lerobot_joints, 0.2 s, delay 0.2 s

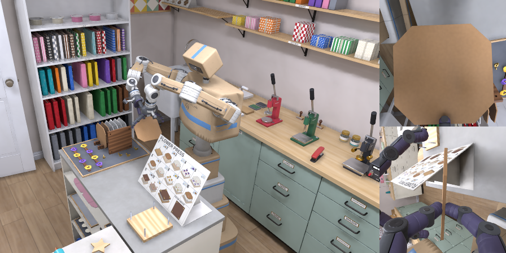R joints 111 44 -104 109 -28 29 -94, 395 -61 1150, 0 82 -57, 0 -57 -82, 0, tips 0 -7 146, 0 8 146. L joints 124 3 -103 82 -66 37 -3, 394 7 1135, 0 -26 -96, 100 0 0, 126, tips 0 93 133, 0 -93 134. Torso joints 549. Base. Camera 1018 1547 2031, -44 -76 -48, -88 48 5
{"right_j1.pos": 110.8, "right_j2.pos": 44.3, "right_j3.pos": -104.4, "right_j4.pos": 109.2, "right_j5.pos": -28.1, "right_j6.pos": 28.8, "right_j7.pos": -93.9, "right_grip.pos": 0, "right_thumb_x.pos": 0.0, "right_thumb_y.pos": -6.5, "right_thumb_z.pos": 145.5, "right_index_x.pos": 0.0, "right_index_y.pos": 8.1, "right_index_z.pos": 145.7, "left_j1.pos": 124.0, "left_j2.pos": 2.9, "left_j3.pos": -102.6, "left_j4.pos": 81.8, "left_j5.pos": -66.2, "left_j6.pos": 36.6, "left_j7.pos": -2.5, "left_grip.pos": 100, "left_thumb_x.pos": 0.0, "left_thumb_y.pos": 93.3, "left_thumb_z.pos": 133.1, "left_index_x.pos": 0.0, "left_index_y.pos": -92.6, "left_index_z.pos": 134.4, "t1.pos": 548.9, "forward.pos": 0.0, "left.pos": 0.0, "turn_left.pos": 0.0}

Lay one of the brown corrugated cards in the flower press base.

{"right_j1.pos": 110.8, "right_j2.pos": 44.3, "right_j3.pos": -104.4, "right_j4.pos": 109.3, "right_j5.pos": -28.1, "right_j6.pos": 28.8, "right_j7.pos": -93.8, "right_grip.pos": 0, "right_thumb_x.pos": 0.0, "right_thumb_y.pos": 8.2, "right_thumb_z.pos": 137.7, "right_index_x.pos": 0.0, "right_index_y.pos": -14.8, "right_index_z.pos": 133.7, "left_j1.pos": 120.1, "left_j2.pos": 2.7, "left_j3.pos": -102.6, "left_j4.pos": 83.8, "left_j5.pos": -64.2, "left_j6.pos": 31.8, "left_j7.pos": -0.8, "left_grip.pos": 100, "left_thumb_x.pos": 0.0, "left_thumb_y.pos": 92.4, "left_thumb_z.pos": 134.9, "left_index_x.pos": 0.0, "left_index_y.pos": -91.4, "left_index_z.pos": 134.8, "t1.pos": 548.9, "forward.pos": 0.0, "left.pos": 0.0, "turn_left.pos": 0.0}
